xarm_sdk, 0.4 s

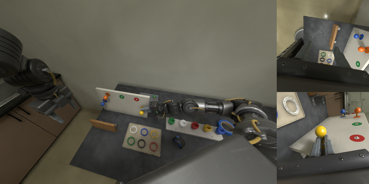R 473 -178 134, 51 72 -47, 25 40 88, 11. L 441 199 330, 0 0 -100, 81 -59 0, 64. Base. Head -19 45. Camera 127 -26 683, 68 -23 -70, -32 -95 0
right.set_servo_cartesian([473.2, -177.9, 134.3, 118.1, 1.2, 145.6])
right.set_gripper_position(85)
left.set_servo_cartesian([440.7, 198.7, 329.6, -180.0, -0.2, 54.1])
left.set_gripper_position(495)
base.move(0.0, 0.0, 0.0)
head.move(-18.5, 44.5)

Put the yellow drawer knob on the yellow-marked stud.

right.set_servo_cartesian([476.3, -180.1, 134.3, 118.2, 1.2, 145.6])
right.set_gripper_position(4)
left.set_servo_cartesian([440.9, 198.9, 329.4, -180.0, -0.2, 54.1])
base.move(-0.1, 0.0, 0.0)
